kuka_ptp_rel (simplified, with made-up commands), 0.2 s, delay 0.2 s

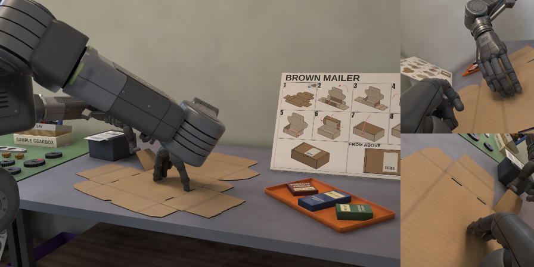R joints 52 25 -64 76 84 -60 -53, 478 -37 14, 1 4 -100, 5 100 4, 96, tips 14 -12 122, 21 106 124, 3 107 125, -13 107 122, -28 104 102. L joints 48 26 -40 49 113 -72 -84, 550 141 61, 1 -51 -86, -20 84 -50, 27, tips 16 -19 106, 16 -77 107, 6 -43 74, -10 -40 66, -22 -39 60. Torso joints 335. Base. Camera -356 -944 427, 71 67 -22, 68 -73 -4

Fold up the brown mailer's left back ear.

R: PTP_REL {A1 -0.01, A2 0.01, A3 0.01, A4 -0.04, A5 0.04, A6 0.00, A7 -0.06}
R: GRIP(88.3)
L: PTP_REL {A1 0.83, A2 0.67, A3 -1.49, A4 -1.82, A5 -2.80, A6 -0.33, A7 -0.77}
L: GRIP(26.9)
